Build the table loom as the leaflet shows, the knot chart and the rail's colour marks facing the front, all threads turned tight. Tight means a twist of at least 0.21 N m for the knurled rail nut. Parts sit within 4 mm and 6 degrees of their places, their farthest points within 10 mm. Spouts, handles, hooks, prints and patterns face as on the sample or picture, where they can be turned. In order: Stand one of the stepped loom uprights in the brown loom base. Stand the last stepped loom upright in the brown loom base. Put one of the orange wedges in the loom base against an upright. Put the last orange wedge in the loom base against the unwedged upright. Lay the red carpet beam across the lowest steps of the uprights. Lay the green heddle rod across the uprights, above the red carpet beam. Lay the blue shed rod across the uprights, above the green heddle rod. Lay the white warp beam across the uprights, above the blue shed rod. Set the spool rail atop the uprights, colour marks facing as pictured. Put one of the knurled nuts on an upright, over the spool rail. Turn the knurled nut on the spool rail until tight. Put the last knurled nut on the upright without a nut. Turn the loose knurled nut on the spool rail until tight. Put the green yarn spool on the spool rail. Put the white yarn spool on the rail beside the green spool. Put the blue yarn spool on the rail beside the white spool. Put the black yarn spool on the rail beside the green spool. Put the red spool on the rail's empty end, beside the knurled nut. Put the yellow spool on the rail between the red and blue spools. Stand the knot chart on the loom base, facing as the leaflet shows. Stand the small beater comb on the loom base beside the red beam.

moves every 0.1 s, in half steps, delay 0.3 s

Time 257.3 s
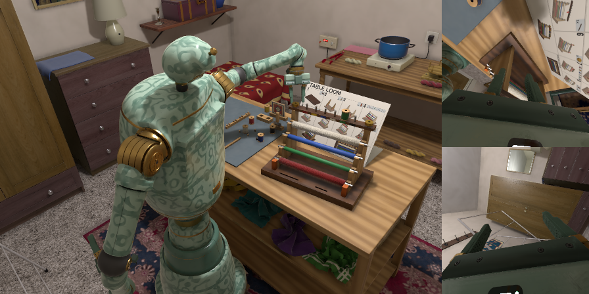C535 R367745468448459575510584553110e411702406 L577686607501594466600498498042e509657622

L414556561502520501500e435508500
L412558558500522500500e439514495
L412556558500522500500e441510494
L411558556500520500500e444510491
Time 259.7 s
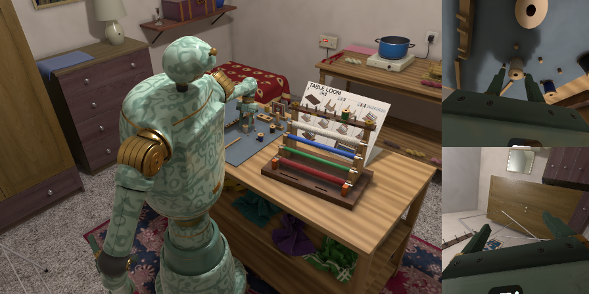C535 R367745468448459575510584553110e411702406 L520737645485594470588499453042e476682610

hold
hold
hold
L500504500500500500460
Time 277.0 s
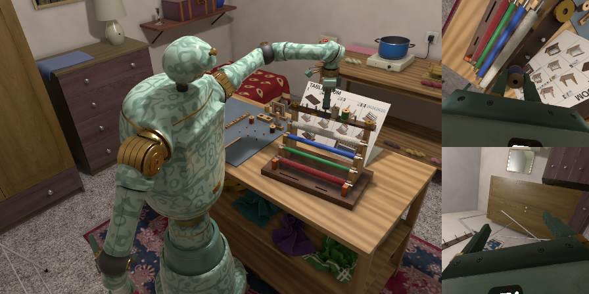C535 R367745468448459575510584553110e411702406 L601668565501600500524499597031e542627607

L500522500
L500518500
hold
hold
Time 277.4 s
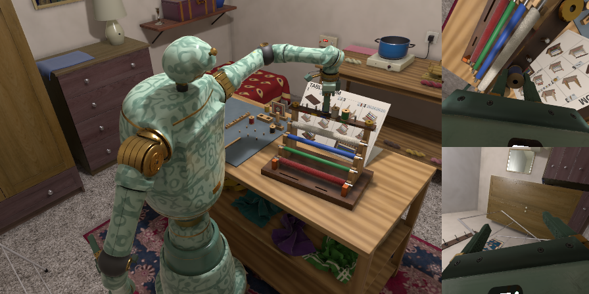C535 R367745468448459575510584553110e411702406 L601674565501600500524500597031e541628608

L500504500500500500511
hold
hold
hold
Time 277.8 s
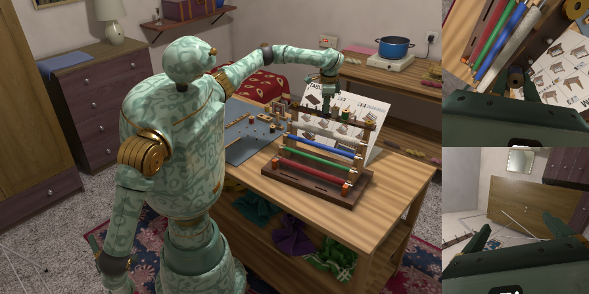C535 R367745468448459575510584553110e411702406 L601675565501600500524499597031e541628608

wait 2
L500482500
L500458500
L501438498
L499428497
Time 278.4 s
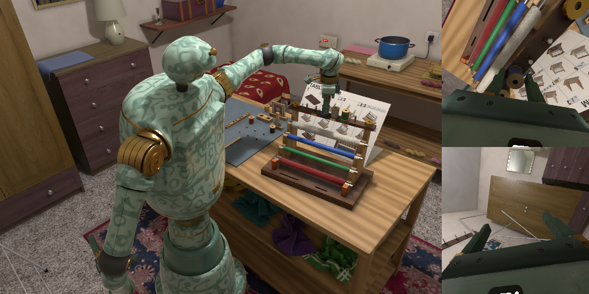C535 R367745468448459575510584553110e411702406 L601675565501600500524499597042e541628608

L498412499
L494402498
L489406496
L484420497
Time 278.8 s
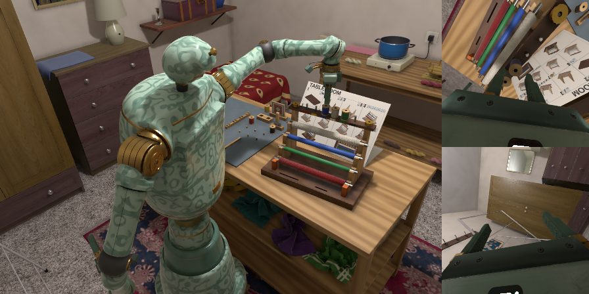C535 R367745468448459575510584553110e411702406 L600661565501600500524499597042e542624607

L482446496
L480468496e489468496
L488488498e490476499
hold
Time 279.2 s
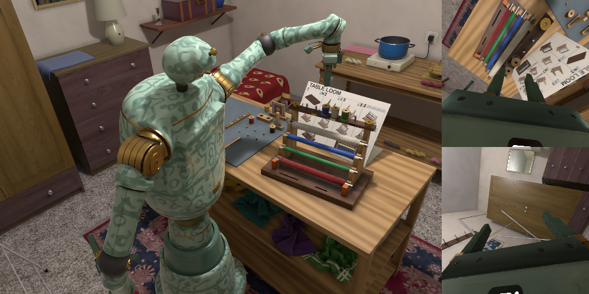C535 R367745468448459575510584553110e411702406 L598642564502600500524499597042e542616604

hold
L500504500
B499500500
B494502500
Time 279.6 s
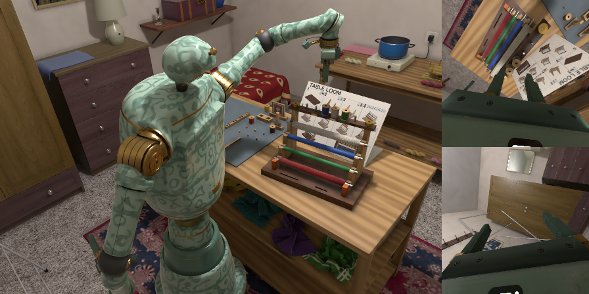C535 R367745468448459575510584553110e411702406 L596639564502600501524499597042e540612604

B485506500
L497502503498502499500 B474510500
B465513501
B457516501
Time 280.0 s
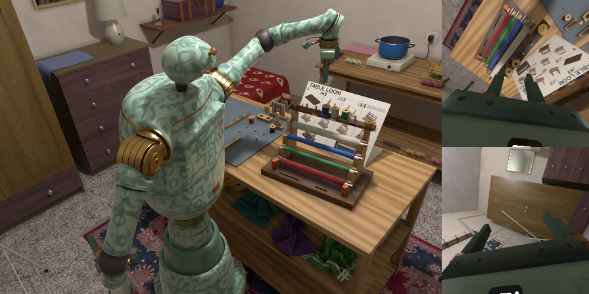C535 R366745469448459575510584553110e410702407 L595639565501600501524499597042e539612605

B453518501
B451519500
B451518500
B455517500
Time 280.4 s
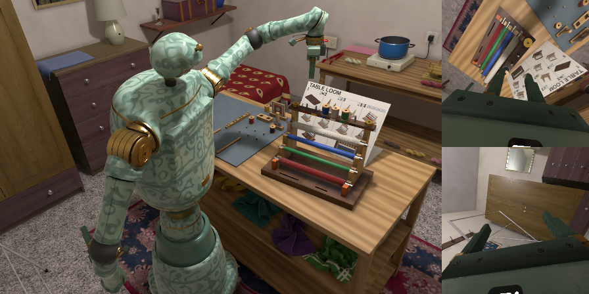C535 R354745481448459575510584553110e401702417 L583639577501600500525500597042e529613616

B461514501
B469511501
B479507500
hold
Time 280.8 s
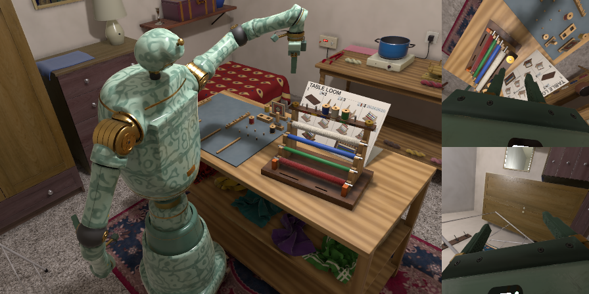C535 R340745496448459575510584553110e386702433 L568639593502600500525500597042e515613632

L504504495
hold
hold
hold
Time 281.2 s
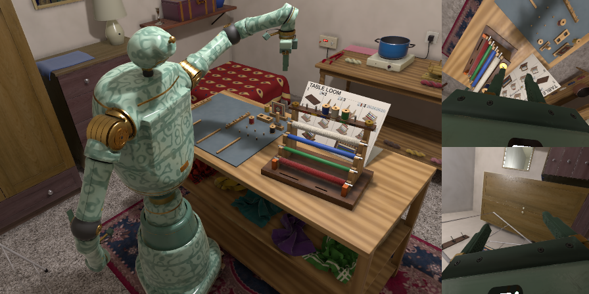C535 R334745502448459575510584553110e379702440 L563639599502600500525500597042e507613639

hold
hold
hold
R498510499e497498489 L500510500e493482496
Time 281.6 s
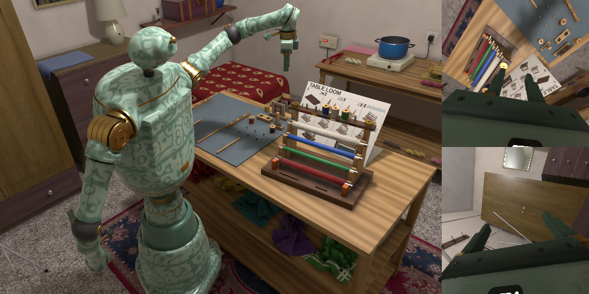C535 R335745501448459575510584553110e379702440 L563639598502600500525500597042e508613638

R498522499e498512487 L501524498e487476494
R498538499e500528487 L503540497e484480491
R500552500e502540494 L503552497e483490488
R500558500e506546502 L503556499e485498489
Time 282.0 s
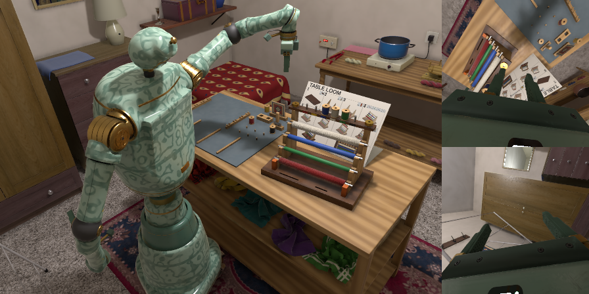C535 R335746501448459575510584553110e379702440 L564641598501600500525500597042e507612638

R498552499e505540497 L500550500e488504490
R498544499e502534488 L499542502e491508489
R498542499499500502500e500532485 L500540500e493510487
R498544499e500534485 L498542499e493510487
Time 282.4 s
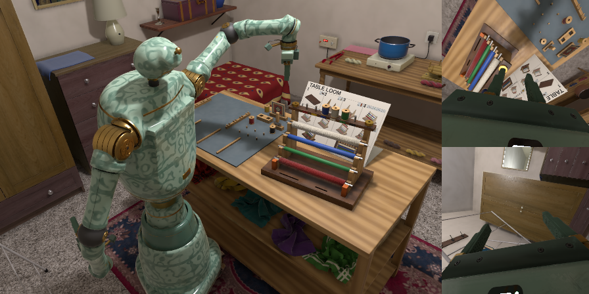C535 R335756501448459575510584553110e381711442 L564651598501600500524499597042e504611637

R498546499e502536488 L498544499e492512487
R498548499e504536489 L498544499e492512485
R498548499e504536489 L500542500e490510484
R498548499501500498500e504536489 L498540499e489508482
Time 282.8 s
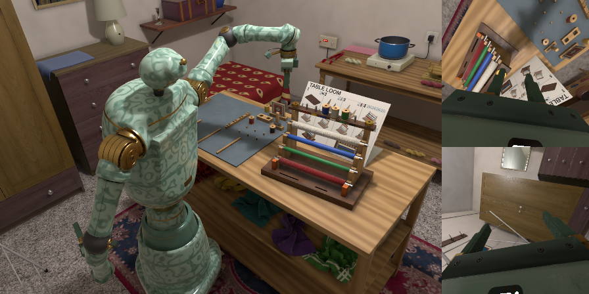C535 R335764501448458575509584553110e382720442 L564660598501600500524499597042e503615636

R500544500e502532482 L497534501e485504481
R500532500e498522472 L495522503e484498478
Le486490483
hold
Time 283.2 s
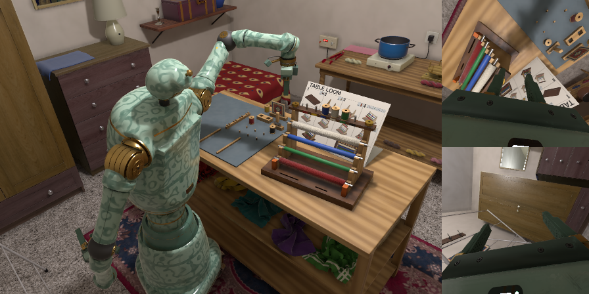C535 R335772501448459575509584553110e384729442 L564668598501600500524499597042e501619634

L497500501
hold
R498506499
L493510502499502497500
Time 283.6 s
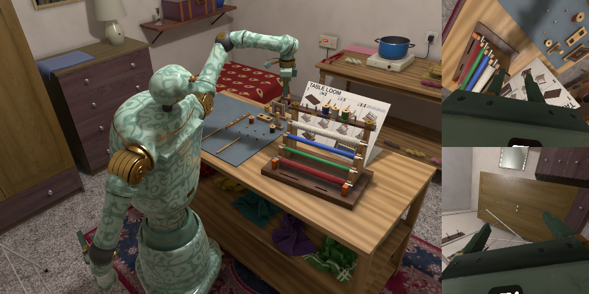C535 R335775501448459575510584553110e384733440 L563669598502600500524500597042e499619631

L476520511498504493500
L457536522497506491500
L446552531497510484500
L446562539494514479500
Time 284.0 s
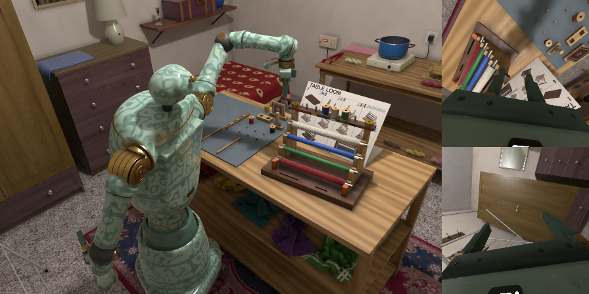C535 R335775501448459575510584553110e384733441 L562670599503600500525500597042e498619632

L450568545494514479500
L459570550493514481500
L469572553493512481500
L480574557491512481500
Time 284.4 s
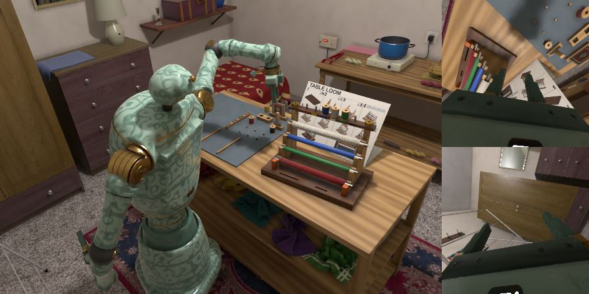C535 R335775501448459575510584553110e384733441 L552681606515599495532500595042e485631646

L489576562491512481500
L499576563491514481500
L511576564492514479500e453562508
L522578564492512479500e470566507
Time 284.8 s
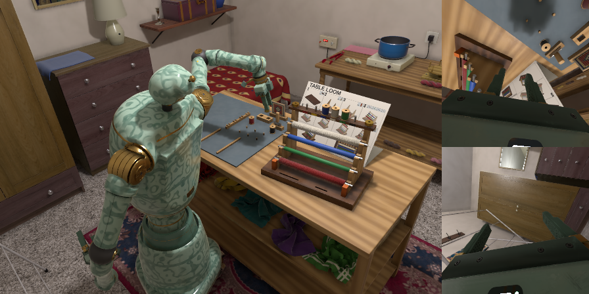C535 R335775501448459575510584553110e384733441 L547696617528595487541500591042e467644653

L528578563490512480500e486566506
L533574556489512482500e496562505
L532564546490510484500e510552503
L526554531493508487500e510542501
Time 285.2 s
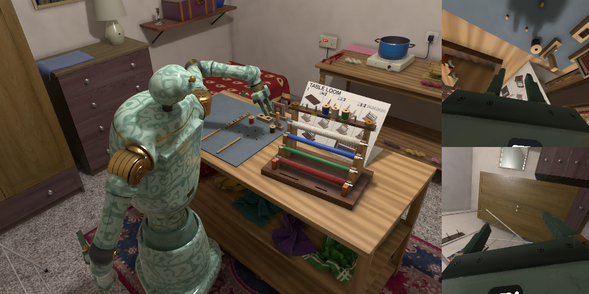C535 R335775501448459575510584553110e384733441 L550711631541588477549500587042e457657655

L515542517
L508528509499502496500
hold
hold
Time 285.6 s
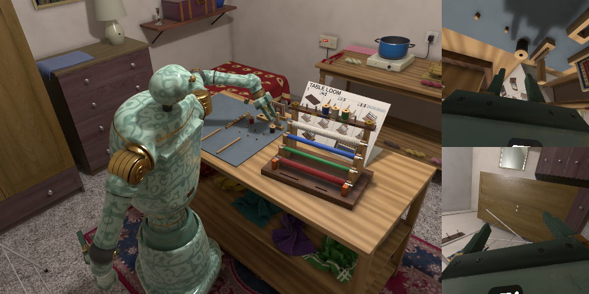C535 R335775501448459575510584553110e384733441 L556724639548582468556500583042e458669656

L500502500
hold
L500508500
L498524499
L498538499
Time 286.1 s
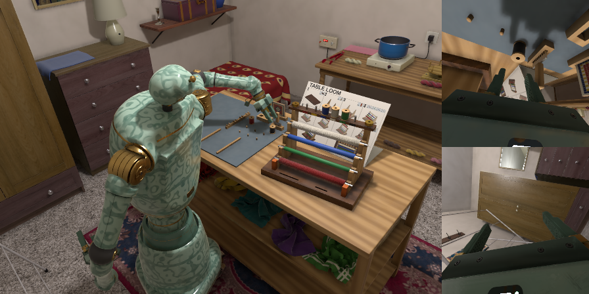C535 R335775501448459575510584553110e384733441 L556726640549581468556499583042e459671656

L497546501
L499546502
L500542500
L500536500
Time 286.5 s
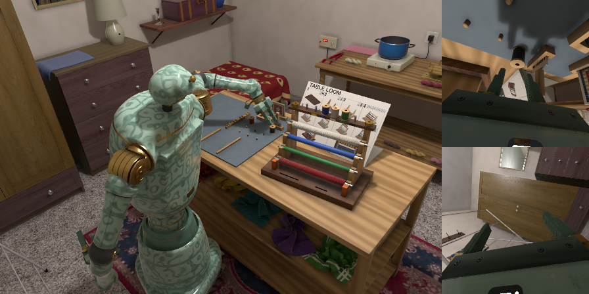C535 R335775501448459575510584553110e384733441 L556731640548581468556499583042e459672656

L500526500
L500518500
L498512499
hold
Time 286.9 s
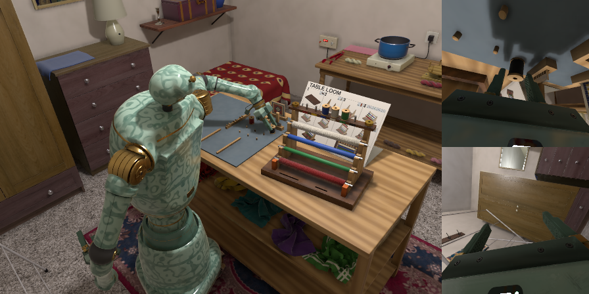C535 R335775501448459575510584553110e384733441 L556739640549581468556499583042e461675656

L500504500
L500502500500500500460e498504499
L500502500500500500460
L499502502500500500460
